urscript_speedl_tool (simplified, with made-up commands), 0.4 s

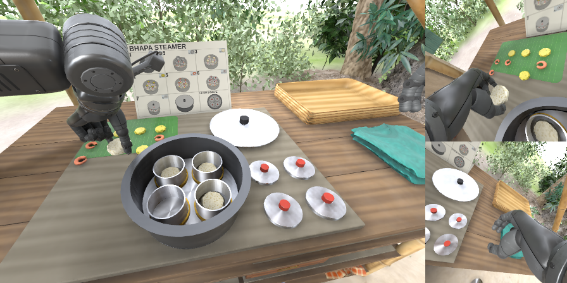R 346 139 243, 0 100 -1, 6 1 100, 33, tips 15 23 124, 23 71 125, 7 71 125, -10 40 66, -21 39 59. L -221 243 295, 0 100 0, 85 0 -53, 30, tips 16 -16 125, 15 -79 126, 6 -43 71, -10 -41 63, -22 -39 57. Base. Camera 381, -1 63 78, 100 1 0

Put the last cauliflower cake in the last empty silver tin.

right: speedl(in_tool([0.000, 0.000, 0.000, 0.00, 0.00, 0.00]), a=5)
right: rq_move(167)
right: set_thumb([0.000, 0.000, 0.000])
right: set_index([0.000, 0.000, 0.000])
right: set_middle([0.000, 0.000, 0.000])
right: set_ring([0.000, 0.000, 0.000])
right: set_little([0.000, 0.000, 0.000])
left: speedl(in_tool([-0.030, 0.234, -0.002, 0.01, 0.00, 0.70]), a=5)
left: rq_move(181)
left: set_thumb([0.000, 0.000, 0.000])
left: set_index([0.000, 0.000, 0.000])
left: set_middle([0.000, 0.000, 0.000])
left: set_ring([0.000, 0.000, 0.000])
left: set_little([0.000, 0.000, 0.000])
set_base([0.000, 0.000, 0.000])
